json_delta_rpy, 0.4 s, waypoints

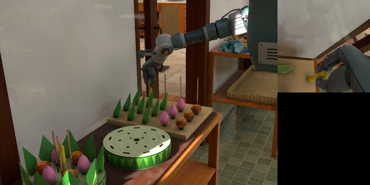R 638 -376 109, 0 0 -100, 86 -51 0, 10, tips 15 31 125, 24 55 126, 6 57 126, -10 40 66, -21 39 59. Base. Camera -67 937 601, 47 -81 -34, -87 -49 -4

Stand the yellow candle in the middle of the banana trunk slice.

{"arm": {"position": {"x": 0.3, "y": 0.5, "z": 35.7}, "grip": 0.00, "thumb": {"thumb_x": 0.2, "thumb_y": 5.3, "thumb_z": -1.5}, "index": {"index_x": -0.3, "index_y": -1.7, "index_z": -1.3}, "middle": {"middle_x": 0.0, "middle_y": -1.3, "middle_z": -1.2}, "ring": {"ring_x": 0.0, "ring_y": 0.0, "ring_z": -3.8}, "little": {"little_x": -0.1, "little_y": 0.5, "little_z": -2.9}}}
